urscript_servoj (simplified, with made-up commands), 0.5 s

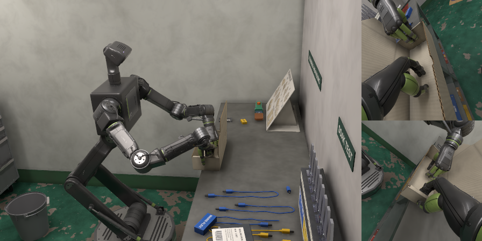R joints 50 34 -38 83 84 -90 -57, 499 -168 48, 0 -2 -100, 1 100 -2, 5, tips 15 39 123, 23 59 124, 6 60 123, -10 43 56, -22 42 51. L joints 48 15 -45 86 59 -78 -31, 506 4 18, 6 4 -100, -24 97 3, 29, tips 15 -24 124, 23 -67 124, 6 -69 125, -10 -40 67, -22 -39 59. Torso joints 369. Base. Camera 780 -1769 992, -21 89 -40, 98 20 -7
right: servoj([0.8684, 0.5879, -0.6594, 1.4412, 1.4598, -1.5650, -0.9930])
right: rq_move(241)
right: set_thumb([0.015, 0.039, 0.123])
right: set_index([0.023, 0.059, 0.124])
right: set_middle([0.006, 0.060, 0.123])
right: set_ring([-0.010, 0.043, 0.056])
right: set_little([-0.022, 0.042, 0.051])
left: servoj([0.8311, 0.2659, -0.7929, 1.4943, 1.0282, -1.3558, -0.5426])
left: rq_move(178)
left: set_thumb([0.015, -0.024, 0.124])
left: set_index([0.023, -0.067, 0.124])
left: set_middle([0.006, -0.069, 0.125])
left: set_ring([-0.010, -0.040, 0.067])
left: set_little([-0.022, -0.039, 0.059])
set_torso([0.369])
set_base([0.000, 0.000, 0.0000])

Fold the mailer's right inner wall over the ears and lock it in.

right: servoj([0.8445, 0.5791, -0.6689, 1.4087, 1.4433, -1.5399, -1.0310])
right: rq_move(255)
right: set_thumb([0.017, 0.050, 0.120])
right: set_index([0.023, 0.056, 0.124])
right: set_middle([0.006, 0.057, 0.123])
left: servoj([0.8197, 0.2590, -0.8187, 1.4624, 0.9999, -1.3478, -0.5504])
left: rq_move(142)
left: set_thumb([0.016, -0.024, 0.124])
left: set_index([0.026, -0.094, 0.126])
set_base([0.000, 0.000, -0.0001])
